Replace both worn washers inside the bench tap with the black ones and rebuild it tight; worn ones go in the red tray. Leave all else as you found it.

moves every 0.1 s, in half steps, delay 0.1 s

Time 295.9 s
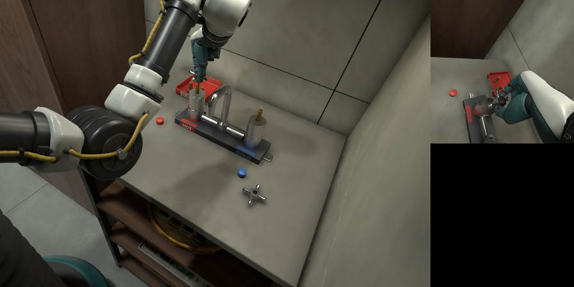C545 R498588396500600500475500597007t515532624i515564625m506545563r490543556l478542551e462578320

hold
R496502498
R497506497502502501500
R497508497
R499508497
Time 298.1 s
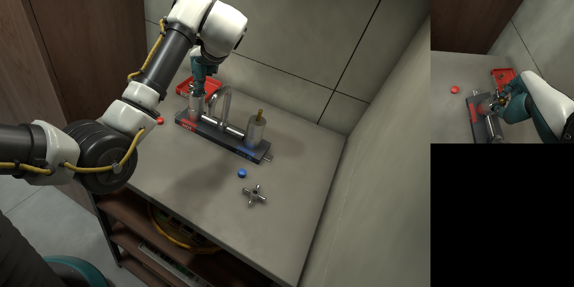C545 R498598395500600500476499597007t515532624i515564625m506545563r490543556l478542551e460582317

Rt500498500i500502500
Rt500496500i500504500
Rt500491500i500507500m500500502r500499502l500499501
Ri500507500m500499506r500498504
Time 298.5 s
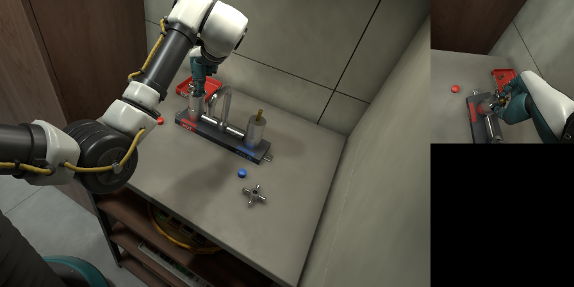C545 R498598395500600501473499596011t515530624i515567625m506545563r490543556l478542551e460582317

Ri500503500m500498507r500497505l501498505
Rm500499507r500499506l501499503
R498492499m500500505
R498472499m500501504r500500504l500500502
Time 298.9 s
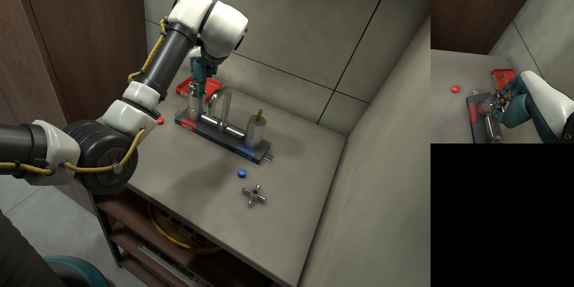C545 R498598395500600501473499596020t515522624i515572625m506543570r490540561l479539555e460582317

R496450500t500502500r500500503l500499504
R492438499t501508499i501494499m500500501r500500501l500500503
R482442496t500501500i500499500m500500501r500500501l500500502
R457466494t501508498i501492498m500500499r500500499l501500500
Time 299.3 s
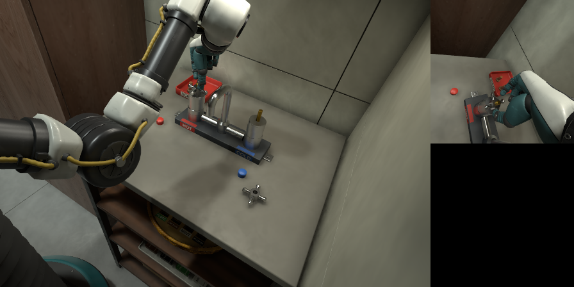C545 R497591395500600501473499596018t515524624i515571625m506543574r490540565l478539558e461579319

R430494490500502500500t500497500i500501500m500500501r500500501l501500501
R414528487497504501500
R413550484i499504501m500500501l500500501
R426572488500502500500
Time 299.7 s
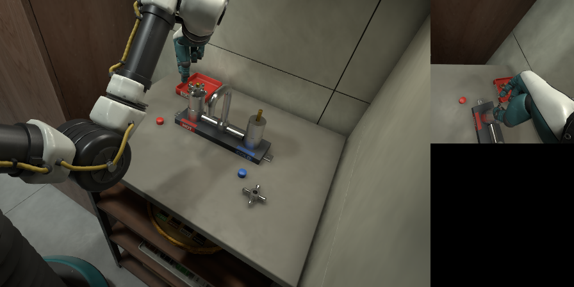C545 R485589394500600501475499597015t515526624i516569625m507543574r490540566l479539559e455585318

R441586491500502500500
R464596492
R482594496
R495578498
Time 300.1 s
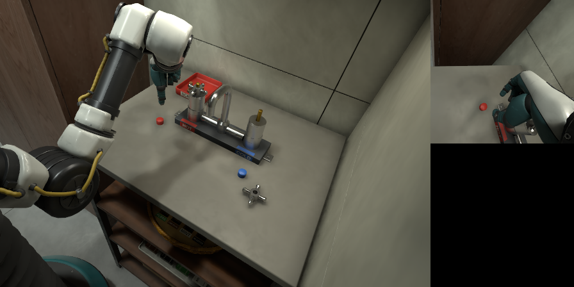C545 R473606392500600500476500597018t515524624i515570625m507543575r490540566l479539560e442597313

R496554498
R498526499
hold
hold
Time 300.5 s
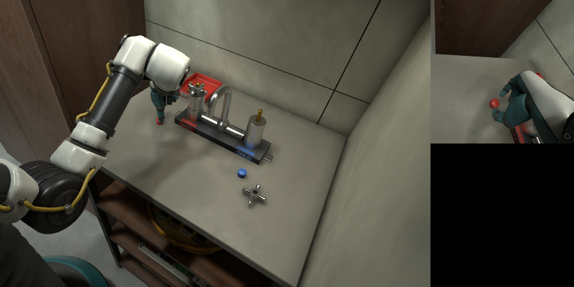C545 R473619391500600500476500597018t515524624i515570625m507543575r490540566l479539560e439600309

hold
R496508500
R495520502t500504500i500496500
R495526502
R496520500t500504500i500496500
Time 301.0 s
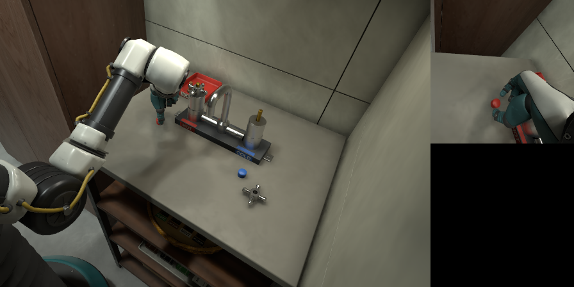C545 R473621392500600500476500597017t515524624i515570625m507543575r490540566l479539560e439601308

R498510499t500503500i500496500
R498502499t500503500i500496500
Rt500503500i500496500
Rt499503500i500496500
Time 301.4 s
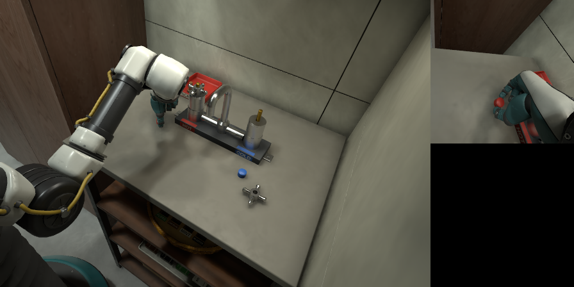C545 R473624392500600500476500597010t515529624i515565625m507543575r490540566l479539560e438601308

Rt500499500i500499500
Rt500505499i501494498m500500499r500500499l500500499
Rt501512497i502488496m500500497r500500497l500500497
Rt502517495i503484495l501500497
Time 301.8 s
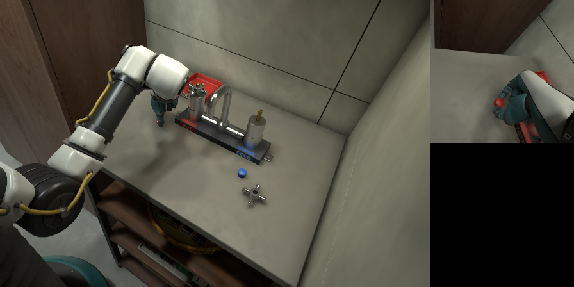C545 R473624392500600500476500597009t515529624i515563625m507543574r490540566l479539560e438601308

Ri502486495m500500497r500500497
R498486499t502517495i502485495m500500497r500500497l501501497
R498466499m500500497r500500497
R500440500m500500497r500500497l500500498
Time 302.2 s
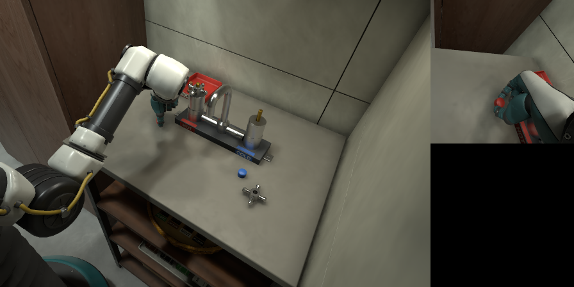C545 R473624392500600500476500597006t515531624i516561625m507543571r490540562l479539556e438601308

R504420502m500500497r500500497l500500498
R514408502
R523404504m500500497r500501497l500501498
R533408504
